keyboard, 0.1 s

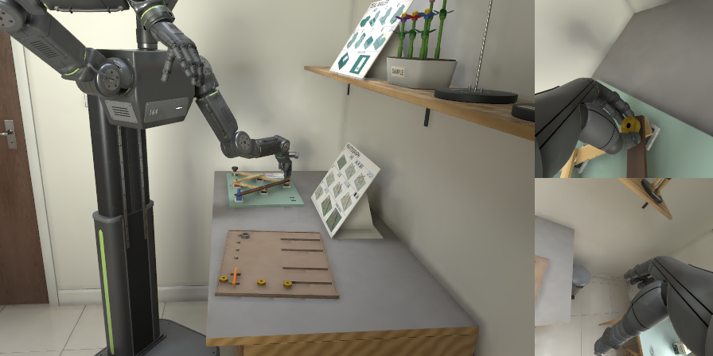R -180 75 923, 0 100 0, 87 0 -50, 81, tips 13 -10 103, 18 89 104, 3 90 105, -11 90 102, -24 88 86. L 109 593 1905, 0 100 0, -30 0 -95, 17, tips 13 -22 104, 20 -53 106, 5 -52 105, -8 -33 51, -18 -33 46. Base. Camera 657, 1 30 95, 100 -3 0

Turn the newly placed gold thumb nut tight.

L> e11 x15 little 0 -1 -1
